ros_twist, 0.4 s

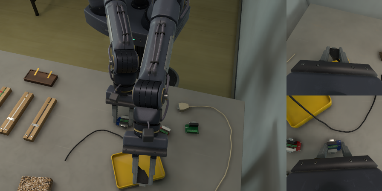R 594 244 17, 34 9 -94, 25 -97 0, 44. L 781 414 116, 66 25 -71, 35 -94 0, 30. Camera 1000 521 793, -55 -27 -79, -44 90 0

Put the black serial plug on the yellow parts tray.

right_twist: {linear: {x: 0.000, y: 0.000, z: -0.001}, angular: {x: 0.00, y: 0.00, z: 0.00}}
right_gripper: {position: 0.062}
left_twist: {linear: {x: 0.000, y: 0.000, z: 0.000}, angular: {x: 0.00, y: 0.00, z: 0.00}}
left_gripper: {position: 0.018}
